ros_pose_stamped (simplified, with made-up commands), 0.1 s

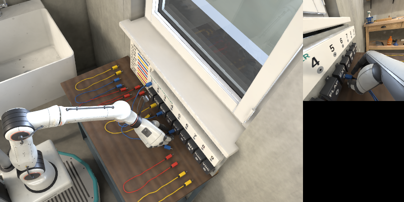R 694 -229 70, 69 -3 -72, -4 -100 0, 9, tips 22 45 176, 22 88 178, 9 62 101, -14 58 88, -30 56 82. Base. Camera 226 -631 1248, 35 43 -83, 83 -56 7
pose: {position: {x: 0.6943, y: -0.2287, z: 0.0700}, orientation: {x: 0.928, y: -0.019, z: 0.372, w: 0.007}}
gripper: {position: 0.0086}
thumb: {thumb_x: 0.0216, thumb_y: 0.0451, thumb_z: 0.1760}
index: {index_x: 0.0221, index_y: 0.0884, index_z: 0.1778}
middle: {middle_x: 0.0090, middle_y: 0.0616, middle_z: 0.1011}
ring: {ring_x: -0.0140, ring_y: 0.0583, ring_z: 0.0878}
little: {little_x: -0.0305, little_y: 0.0559, little_z: 0.0816}
base: {forward: 0.0000, left: 0.0000, turn_left: 0.000}

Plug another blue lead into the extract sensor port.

pose: {position: {x: 0.6840, y: -0.2283, z: 0.0663}, orientation: {x: 0.938, y: -0.019, z: 0.346, w: 0.006}}
gripper: {position: 0.0093}
thumb: {thumb_x: 0.0214, thumb_y: 0.0448, thumb_z: 0.1761}
index: {index_x: 0.0212, index_y: 0.0879, index_z: 0.1776}
middle: {middle_x: 0.0084, middle_y: 0.0622, middle_z: 0.1044}
ring: {ring_x: -0.0140, ring_y: 0.0583, ring_z: 0.0908}
little: {little_x: -0.0298, little_y: 0.0559, little_z: 0.0839}
